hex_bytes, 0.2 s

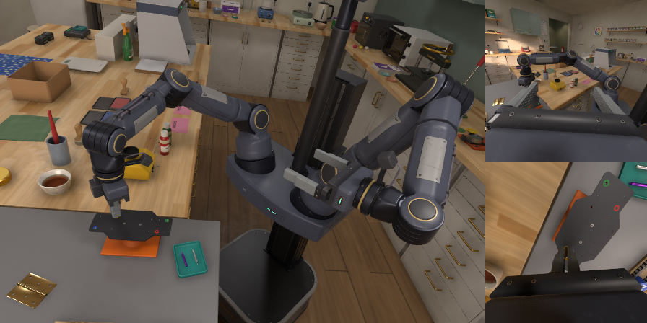R -246 615 565, 0 100 0, 59 0 -80, 5. L 185 361 512, -74 7 67, 67 3 74, 110. Camera 702, 8 59 81, 99 -14 0

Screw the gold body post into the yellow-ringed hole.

8008008007FD803AB0FFE800800800800800800000
